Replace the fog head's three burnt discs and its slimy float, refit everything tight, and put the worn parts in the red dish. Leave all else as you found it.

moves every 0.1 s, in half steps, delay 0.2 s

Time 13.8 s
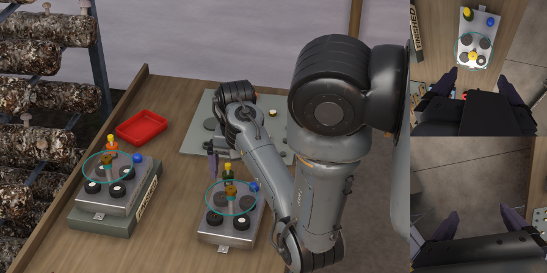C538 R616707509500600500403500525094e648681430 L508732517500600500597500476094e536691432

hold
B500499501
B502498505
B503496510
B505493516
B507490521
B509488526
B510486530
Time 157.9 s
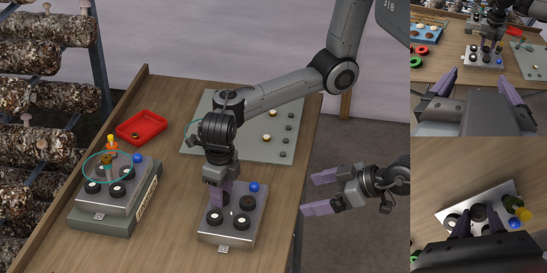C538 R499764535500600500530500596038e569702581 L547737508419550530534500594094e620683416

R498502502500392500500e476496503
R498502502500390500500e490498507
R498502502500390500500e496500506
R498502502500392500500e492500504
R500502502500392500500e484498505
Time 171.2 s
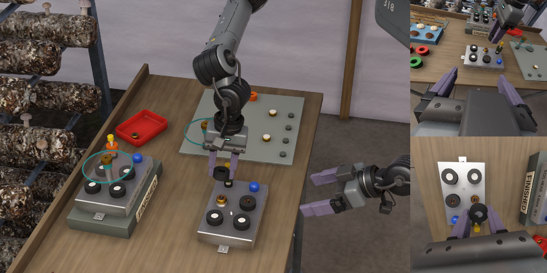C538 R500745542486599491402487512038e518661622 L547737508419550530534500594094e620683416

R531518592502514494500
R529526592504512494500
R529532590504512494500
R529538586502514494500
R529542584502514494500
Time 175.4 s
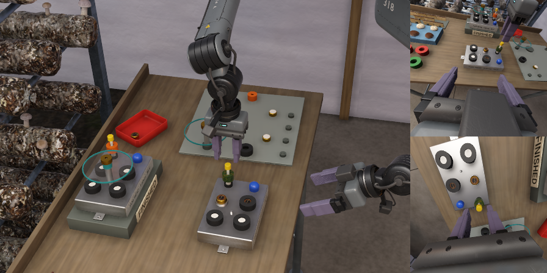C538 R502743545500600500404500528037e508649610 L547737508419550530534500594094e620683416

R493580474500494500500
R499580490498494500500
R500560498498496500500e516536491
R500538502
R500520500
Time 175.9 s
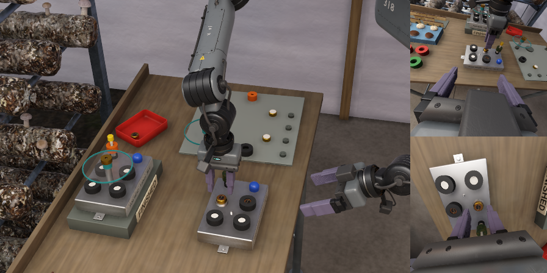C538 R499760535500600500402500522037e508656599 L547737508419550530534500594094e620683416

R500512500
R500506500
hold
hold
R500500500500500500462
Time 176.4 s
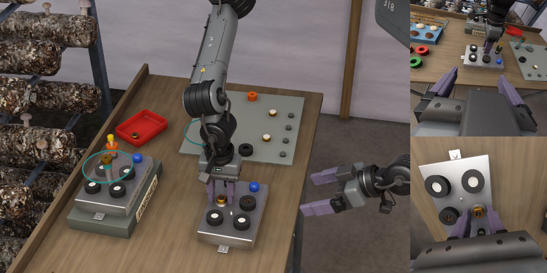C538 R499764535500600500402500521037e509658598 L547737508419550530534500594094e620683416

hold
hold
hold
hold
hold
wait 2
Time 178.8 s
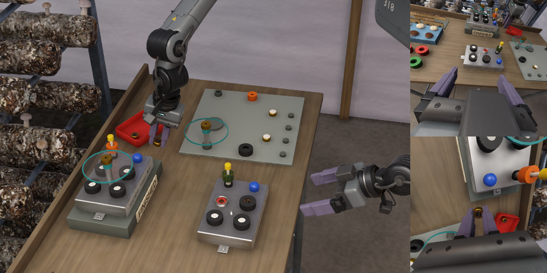C538 R454753585474597506406474521021e513643628 L547737508419550530534500594094e620683416

R454508597503500512500
R455512595503500512500
R457518593503500512500
R466528578503500512500
R475536558503500510500
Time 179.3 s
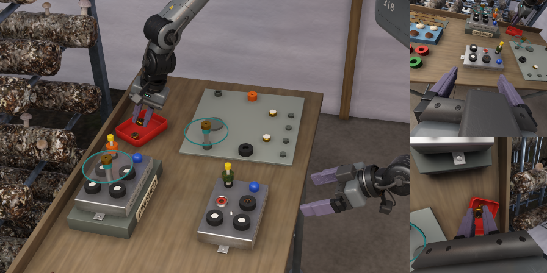C538 R441756611464593508409463520021e517644634 L547737508419550530534500594094e620683416

R488532529502500506500
R496518506
R498510500
R500506500
hold
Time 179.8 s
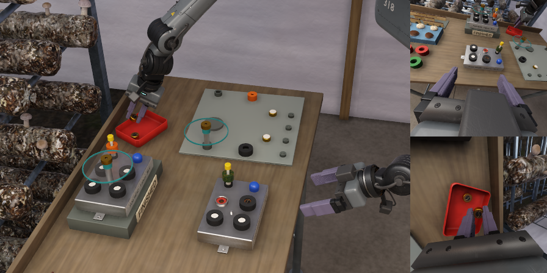C538 R436763621459591510411458519021e517648632 L547737508419550530534500594094e620683416

hold
hold
R500512500
R500526498
R502536498
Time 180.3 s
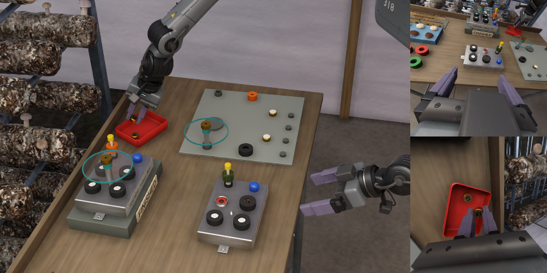C538 R436764622459591510411458519021e517649631 L547737508419550530534500594094e620683416

R502536498
R502526500
R500516500
hold
hold
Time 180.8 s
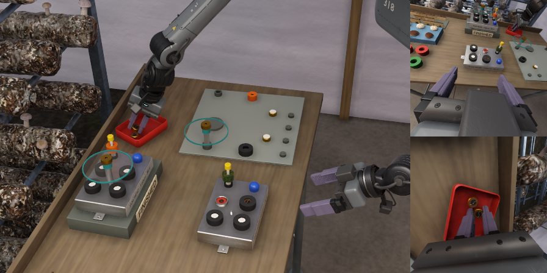C538 R437772621459591510411458519021e517655626 L547737508419550530534500594094e620683416

hold
R500500500500500500510
R500500500500500500508
hold
hold
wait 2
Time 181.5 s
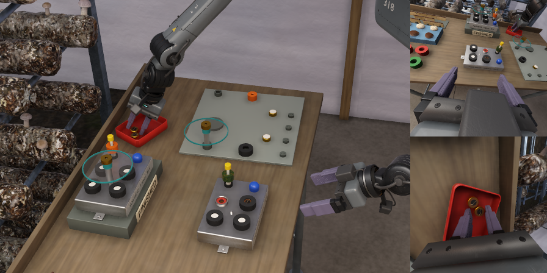C538 R437772621459591510411458519028e517655626 L547737508419550530534500594094e620683416

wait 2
R500492500
R500484500
R500476500
R504472502500500500509
R520464507498502496500
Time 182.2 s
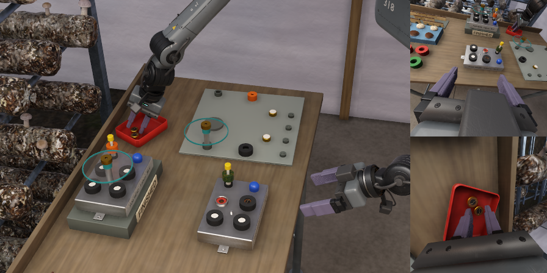C538 R437770621459591510411458519029e517653628 L547737508419550530534500594094e620683416

R543462514496504492500
R569468520495506490500
R589480523495506488500
R597488522495504488500
R599494520495504488500
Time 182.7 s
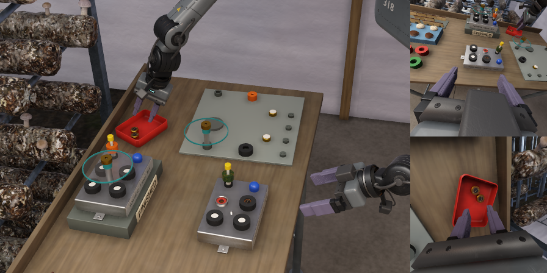C538 R448761624464593509410463523038e524643643 L547737508419550530534500594094e620683416

R599498516495506488500
R601500510495506488500
R602500502495504488500
R602502496495504488500
R599504486495506488500
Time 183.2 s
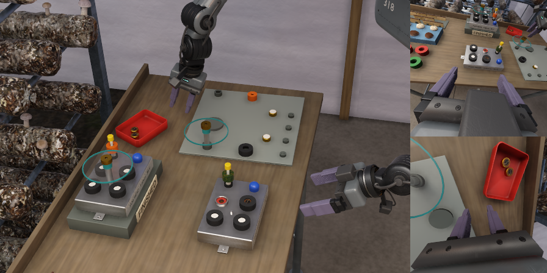C538 R476760629475597506408474529038e535636656 L547737508419550530534500594094e620683416

R599506476495506488500
R596506468495506488500
R594506463497506490500
R592508455497504490500e500500500
R589510449495504488500
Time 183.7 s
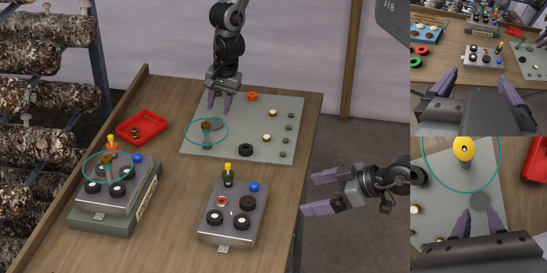C538 R503761623485599503407485535038e542633660 L547737508419550530534500594094e620683416

R583512447495506488500
R581518449497506488500
R571524454497506488500
R554528463497506488500
R529524478
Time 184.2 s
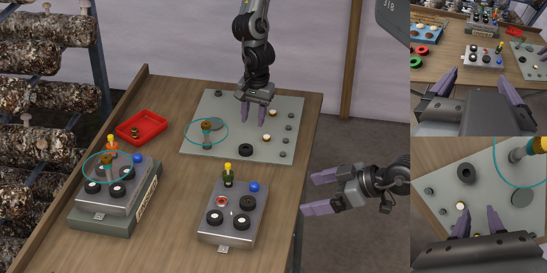C538 R527764609496600501408496539038e539638658 L547737508419550530534500594094e620683416

R508516494
R500510502
R498506500
hold
hold
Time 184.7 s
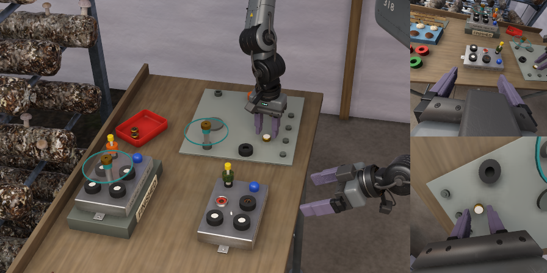C538 R532769606500600500409500541038e537641655 L547737508419550530534500594094e620683416

hold
R498508500
R498516498
R500516498
R500510500
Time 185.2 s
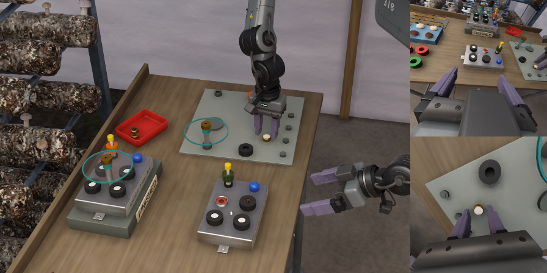C538 R532771606500600500409500541038e537643654 L547737508419550530534500594094e620683416

R500504500
hold
R500500500500500500462
hold
R500500500
hold
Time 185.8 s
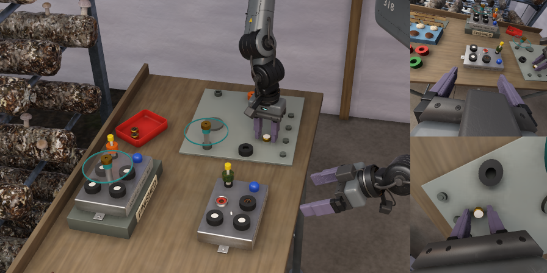C538 R532773605500600500409500541037e536644654 L547737508419550530534500594094e620683416

hold
hold
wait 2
R500490500
R498478496
R489462479500494500500
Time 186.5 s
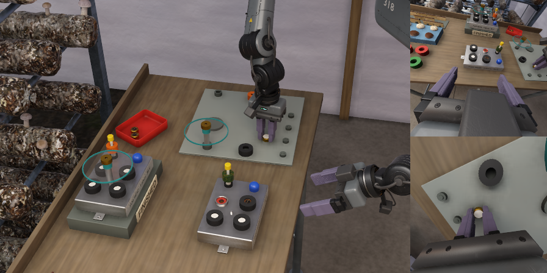C538 R532772605500600500409500541021e536643654 L547737508419550530534500594094e620683416

R480452459500490500500
R470448438500488500500
R463450422500488498500e456504464
R461454414500488498500e445508451
R459458414500488500500
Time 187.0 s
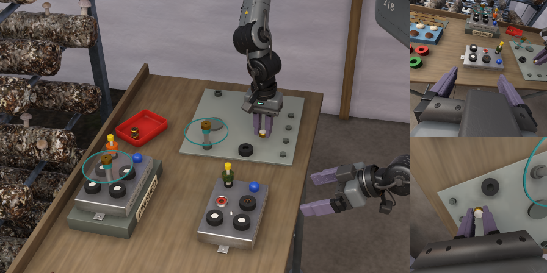C538 R527761595500600500406500535021e531641651 L547737508419550530534500594094e620683416

R459460414500488500500
R459462412500488500500
R457464410500488500500
R459466412500488500500
R459472410500488500500
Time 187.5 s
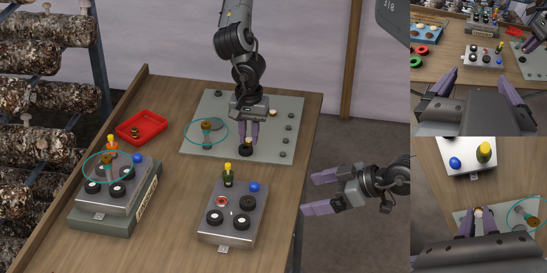C538 R516749571500600499403500524021e517644634 L547737508419550530534500594094e620683416

R457478408500488500500
R457492410500488500500
R459508414500488500500
R468530428500488500500
R475548445500488502500
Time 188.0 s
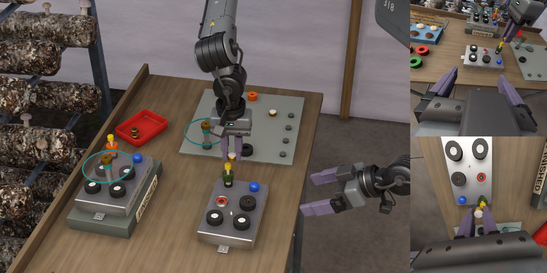C538 R504744546500600500401500512021e507646611 L547737508419550530534500594094e620683416

R484564467500488502500e499524450
R493568482500488500500
R498550494
R500528500
R498514502
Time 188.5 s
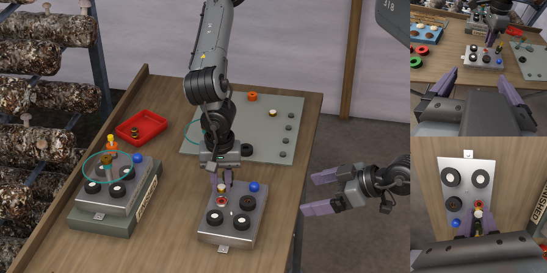C538 R499759535501600500400501501021e506653598 L547737508419550530534500594094e620683416

R500508502
hold
hold
hold
R498500498
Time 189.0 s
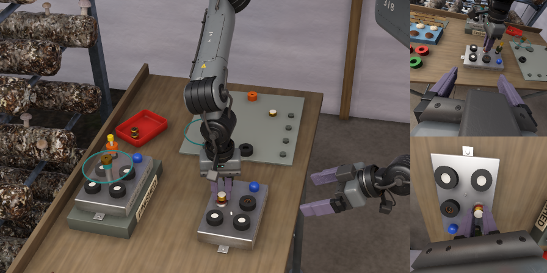C538 R499762535500600500400500501021e507654598 L547737508419550530534500594094e620683416

R498504498
R500508498
R502510500
R500508500
R500508500
hold
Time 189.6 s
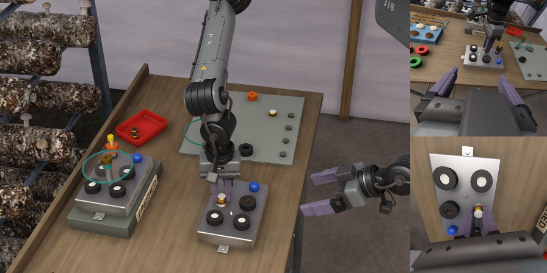C538 R499763535500600500400500501021e507655597 L547737508419550530534500594094e620683416

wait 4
R502502500
hold
hold
R502502500500500500513
hold
hold
hold
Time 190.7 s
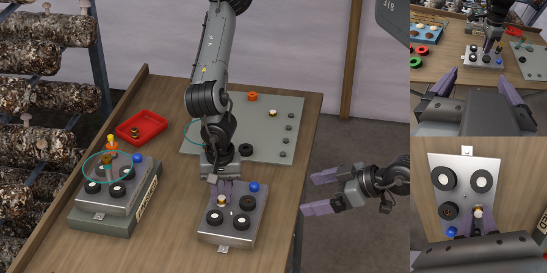C538 R499764535500600500400500501021e507655597 L547737508419550530534500594094e620683416

hold
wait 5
R498498500
hold
hold
hold
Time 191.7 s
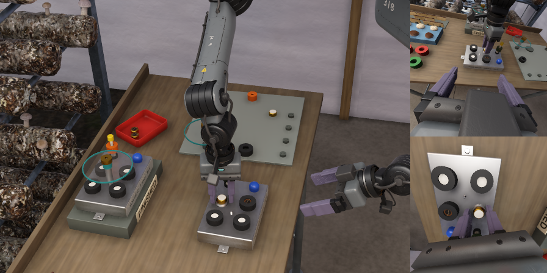C538 R499764535500600500400500501034e507655597 L547737508419550530534500594094e620683416

R500490500
R500476500500500500518
R500454502
R502434504
R511422515
R522424527
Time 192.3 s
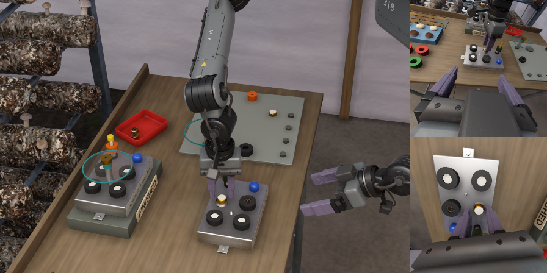C538 R499757535500600500400500501035e506650600 L547737508419550530534500594094e620683416

R535450546
R546482561
R550502573
R549512581
R541514588
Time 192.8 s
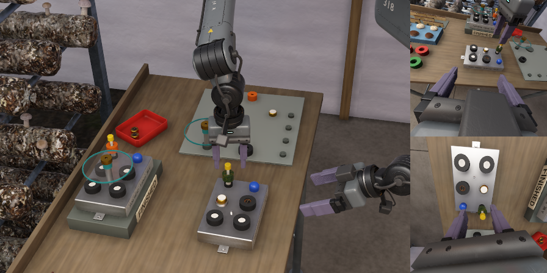C538 R508743547500600500400500501052e508645616 L547737508419550530534500594094e620683416

R533514592
R524514595
R516514595
R508516596
R501522592
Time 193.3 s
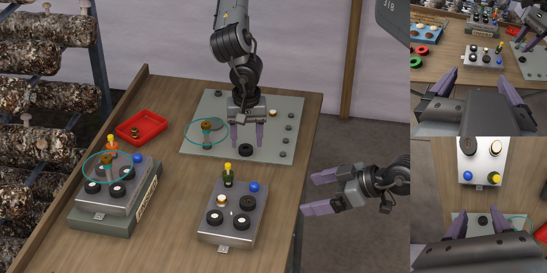C538 R517747571500600500400500501052e520642639 L547737508419550530534500594094e620683416

R498542574
R497564552e517504517
R498574530e500518494
R497568514
R500546504
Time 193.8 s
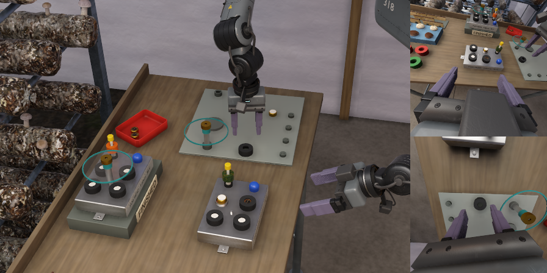C538 R517759591500600500400500501052e527641647 L547737508419550530534500594094e620683416

R500524500
R500510500
R500504498
R500502500
hold
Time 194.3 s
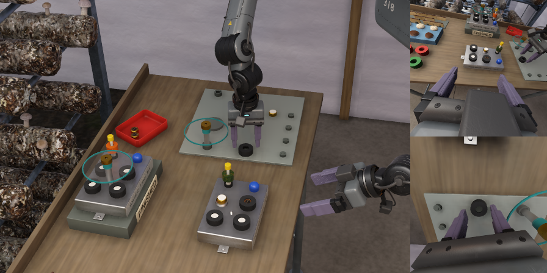C538 R517768592500600500400500501052e526645645 L547737508419550530534500594094e620683416

hold
hold
R498514498
R498526496
R500524496
R500516500
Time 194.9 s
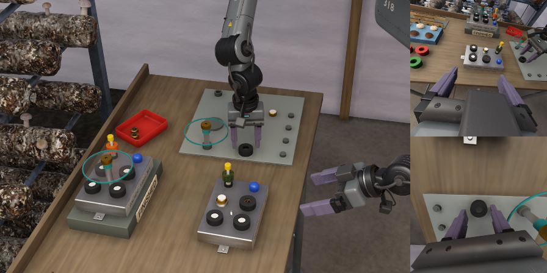C538 R517770592500600500400500501052e526647644 L547737508419550530534500594094e620683416

R500508502
hold
hold
R500500500498500500460
R500500500498500500460
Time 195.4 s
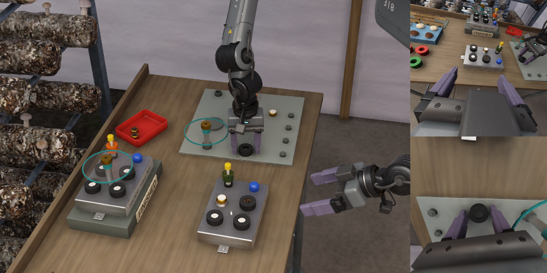C538 R517773592500600500400500501052e526648643 L547737508419550530534500594094e620683416

R500500500500500500460
hold
hold
R498500500500500500460
R500500500500500500490
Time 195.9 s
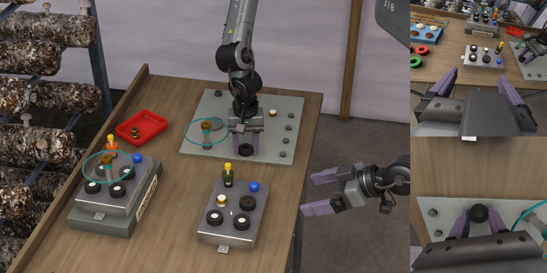C538 R517773592500600499400500501039e526648643 L547737508419550530534500594094e620683416

R500500500500500500490
R500500500500500500490
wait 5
R500490500
R500478498500498500500
R497456490500490500500
R493438476500484500500
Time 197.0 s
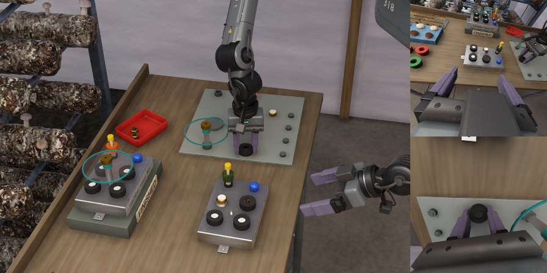C538 R517772592500600500400500501038e526647644 L547737508419550530534500594094e620683416

R485432457500480500500
R480434437500480500500
R478440423502480500500
R475448419502480500500
R473454415500480500500
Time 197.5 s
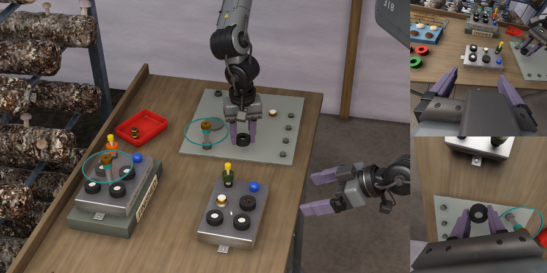C538 R513755581500600499401500485038e521642640 L547737508419550530534500594094e620683416

R473458413500480498500e452494431
R473464411500478498500e451490423
R473470409500478500500
R473484407500480500500
R473500409500480500500
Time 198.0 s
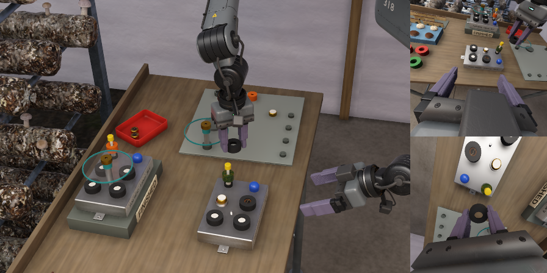C538 R506743557500600499406500465038e508641621 L547737508419550530534500594094e620683416

R475530421500480502500
R480558437500480502500
R490572463500480500500
R495568482498482500500
R498550496498488500500
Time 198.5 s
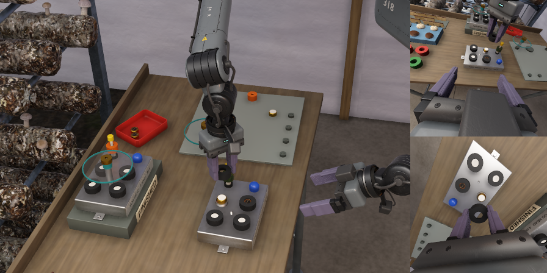C538 R500750536500600500415500448038e504647599 L547737508419550530534500594094e620683416

R500528500
R500514500
R500508502
hold
hold
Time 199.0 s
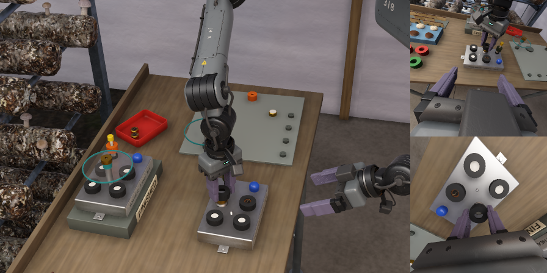C538 R499760535500600499419500442038e506651597 L547737508419550530534500594094e620683416

hold
R498502500
R498506502
R500512502
R500514502
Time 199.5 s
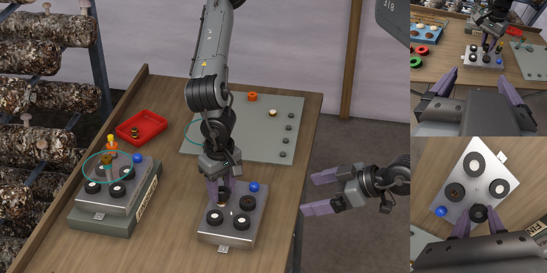C538 R499761535500600500419500442038e506651597 L547737508419550530534500594094e620683416

R500514500
R500512498
hold
R502502500
hold
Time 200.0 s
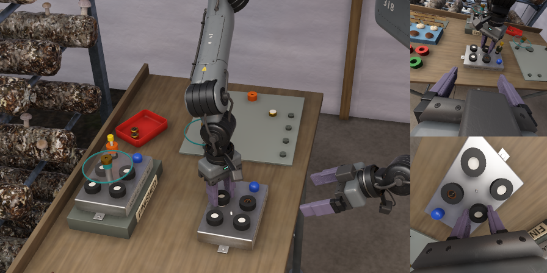C538 R499764535500600500419500442038e506653596 L547737508419550530534500594094e620683416

hold
R502502500500544500500
R500502500500588500500
R500502500500602500500
R500502500500604500500
R500502500500604500500
R500502500500604500500
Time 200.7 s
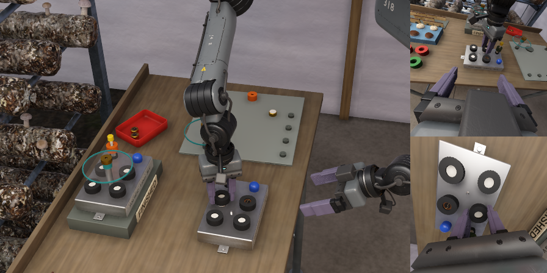C538 R499764535500600500400500499038e509658599 L547737508419550530534500594094e620683416

R500502500500604500500
R500502500500604500500
R500502500500604500500
R500502502500604500500
R500502502500604500500
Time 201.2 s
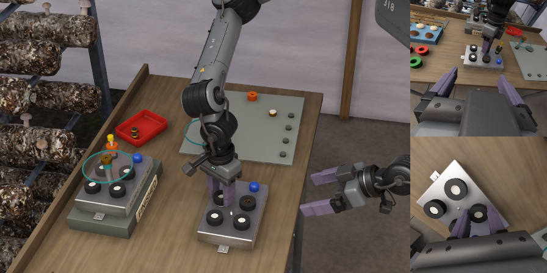C538 R499764535500600500443500582038e514665601 L547737508419550530534500594094e620683416

R500502502500604500500
R500502502500604500500
R500502502500602500500
R500502502500604500500
R500502502500604500500
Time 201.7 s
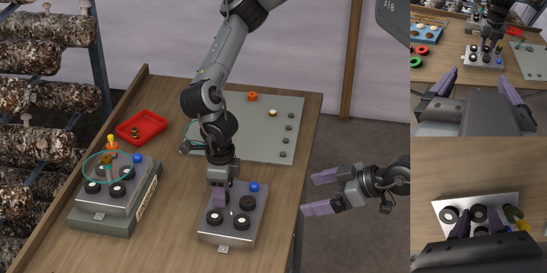C538 R499764535500600500537500593038e518671602 L547737508419550530534500594094e620683416

R500502502500604500500
R500500502500602500500
R500500502500602500500
R500500502500602500500e504504500
R500500502500604500500e496496500
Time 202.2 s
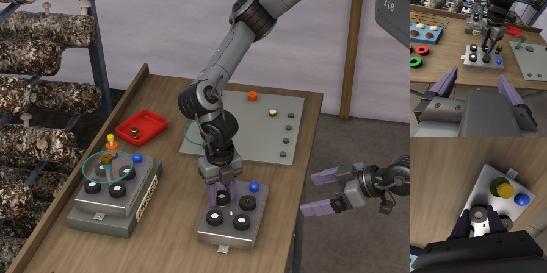C538 R499764535500600500598500521038e524677602 L547737508419550530534500594094e620683416

R500500502500604500500e496496500
R500500502500602500500e502502500
R500500502500602500500e502500502
R500500502500604500500e498498502
R500500502500604500500e500500502
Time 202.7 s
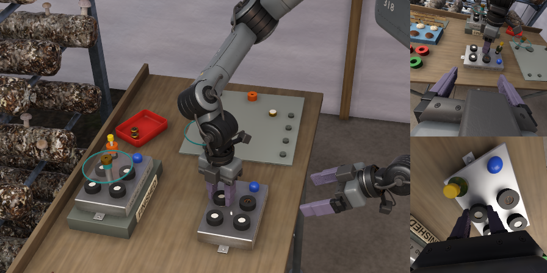C538 R499764535500600500572500430038e523677602 L547737508419550530534500594094e620683416

R500500502498604500500
R500500502498604500500
R500500502498602500500
R500500502498596500513
R500500502500560500500
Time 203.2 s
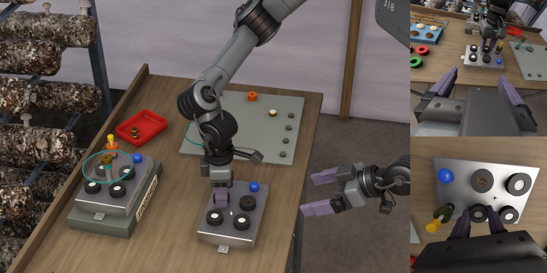C538 R499764535500600500482500402038e527680601 L547737508419550530534500594094e620683416

R500500502500522500500
hold
hold
hold
R500500498498492500500
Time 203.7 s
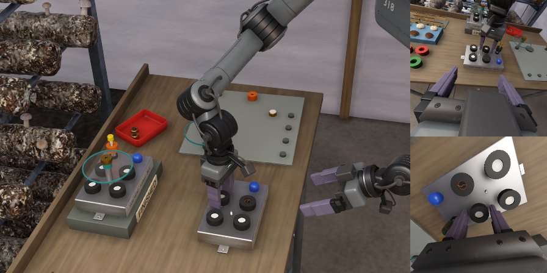C538 R499764535500600500448500415051e528682601 L547737508419550530534500594094e620683416

R500500498500454500500
R500500500500412500500
R500498500500394500500
R500498502500392500500
R500500500500392500500e474474503
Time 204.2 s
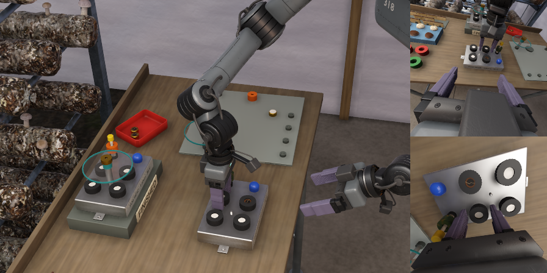C538 R499764535500600500490500401051e525679602 L547737508419550530534500594094e620683416

R500500498500392500500
R500500500500392500500
R500500500500390500500
R500500500500390500500
R500500500500392500500
